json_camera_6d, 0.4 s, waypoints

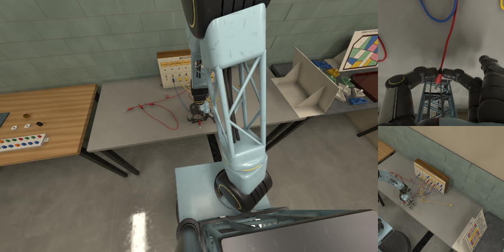R 69 -33 887, 7 58 81, 97 -22 8, 7, tips 0 -19 157, 30 97 176, 0 12 159, -30 99 175. Base. Camera 781, 0 -53 -85
{"arm": {"position": [0.069, -0.033, 0.887], "rotation": [-0.224, -0.787, 0.575, 0.972, -0.222, 0.076], "gripper": 0.007, "thumb": [0.000, -0.019, 0.157], "index": [0.030, 0.097, 0.176], "middle": [0.000, 0.012, 0.159], "ring": [-0.030, 0.099, 0.175]}, "base": [0.000, 0.000, 0.000]}

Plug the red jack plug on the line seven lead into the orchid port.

{"arm": {"position": [0.069, -0.068, 0.850], "rotation": [-0.363, -0.751, 0.552, 0.930, -0.332, 0.160], "gripper": 0.000, "thumb": [0.000, -0.007, 0.151], "index": [0.030, 0.095, 0.176], "middle": [0.000, -0.006, 0.148], "ring": [-0.030, 0.094, 0.176]}, "base": [0.000, 0.000, 0.000]}
